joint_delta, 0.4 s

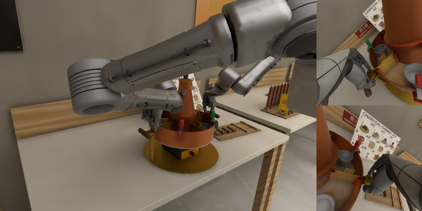R joints 68 49 -104 116 25 -75 122, 599 -165 172, -1 1 -100, 95 -30 -1, 21, tips 14 24 134, 17 77 135, 7 47 80, -11 43 71. L joints 47 54 -79 116 20 -62 79, 597 169 175, 0 0 -100, -98 19 0, 21, tips 14 -25 134, 16 -77 135, 7 -47 80, -11 -44 71. Torso joints 861. Base. Camera -112 648 577, 77 -54 -34, -57 -82 3

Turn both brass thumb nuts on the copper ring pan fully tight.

R500500500500500500500501t500499500i500500500m500500500r500500499 L480451528501476354623500t500500500i500501500m500500499r500500500 B500500500
